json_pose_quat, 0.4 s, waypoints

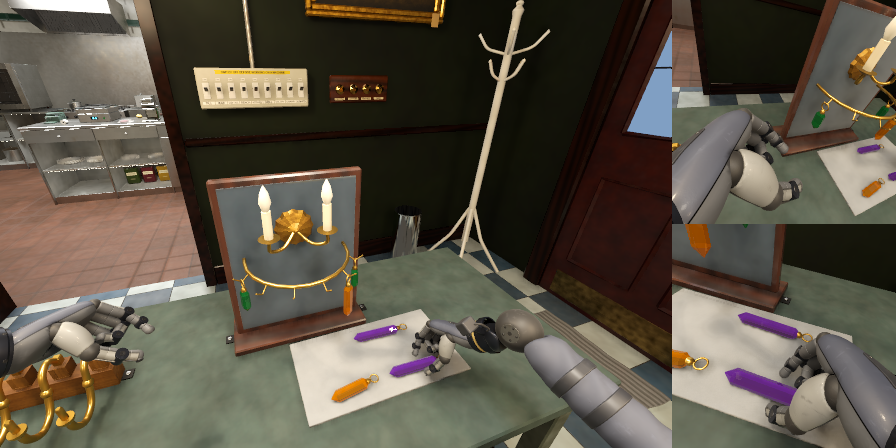R 559 -239 29, -10 45 -89, 98 21 0, 20, tips 15 22 125, 15 71 126, 7 43 74, -10 40 66, -22 39 59. L 470 262 242, 13 -75 -64, -98 -17 0, 20, tips 15 -22 125, 15 -72 125, 6 -44 74, -10 -40 66, -21 -39 60. Base. Camera 142 -8 592, 89 -8 -45, -9 -100 0
{"right": {"position": [0.559, -0.239, 0.029], "rotation": [0.187, -0.610, -0.756, -0.150], "gripper": 0.020, "thumb": [0.015, 0.022, 0.125], "index": [0.015, 0.071, 0.126], "middle": [0.007, 0.043, 0.074], "ring": [-0.010, 0.040, 0.066], "little": [-0.022, 0.039, 0.059]}, "left": {"position": [0.470, 0.262, 0.242], "rotation": [0.271, 0.694, -0.583, 0.324], "gripper": 0.020, "thumb": [0.015, -0.022, 0.125], "index": [0.015, -0.072, 0.125], "middle": [0.006, -0.044, 0.074], "ring": [-0.010, -0.040, 0.066], "little": [-0.021, -0.039, 0.060]}, "base": [0.000, 0.000, 0.000]}

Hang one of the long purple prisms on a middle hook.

{"right": {"position": [0.560, -0.239, 0.019], "rotation": [0.188, -0.604, -0.760, -0.150], "gripper": 0.021, "thumb": [0.016, 0.021, 0.125], "middle": [0.006, 0.043, 0.075], "little": [-0.021, 0.039, 0.058]}, "left": {"position": [0.470, 0.262, 0.241], "gripper": 0.021, "index": [0.015, -0.072, 0.126]}, "base": [0.000, 0.000, 0.001]}
